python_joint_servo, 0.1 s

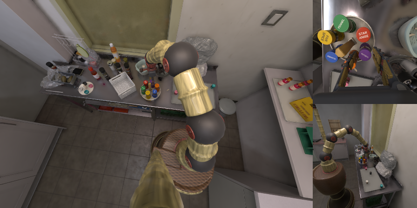R joints -38 31 29 77 0 43 101, 542 395 106, -1 0 -100, 89 45 -1, 55. Torso joints 263. Base. Camera 32 213 927, 34 10 -93, 27 -96 0
arm.servo_j([-0.656, 0.541, 0.503, 1.348, 0.003, 0.753, 1.758])
arm.gripper.move(0.055)
torso.move(0.263)
base.move(0.000, 0.000, 0.000)

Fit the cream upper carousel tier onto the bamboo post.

arm.servo_j([-0.655, 0.517, 0.493, 1.355, 0.003, 0.778, 1.758])
